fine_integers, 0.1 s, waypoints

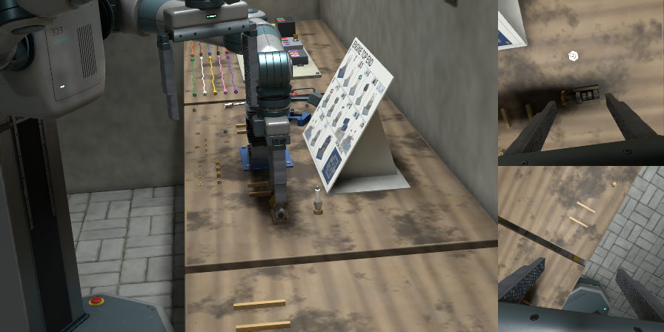R 732 -406 348, 0 1 -100, -64 -77 0, 128. L 697 -91 69, 0 0 -100, 51 -86 0, 88. Base. Camera 1372 -1529 734, -43 83 -36, 90 44 -6
73192,-40566,34772,-29463,10740,49,12800,69687,-9121,6855,-30288,-8274,7,8831,0,0,0

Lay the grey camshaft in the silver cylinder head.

73203,-40590,34758,-29536,10619,32,12800,69604,-9156,3442,-30251,-8379,18,8831,0,-2,1
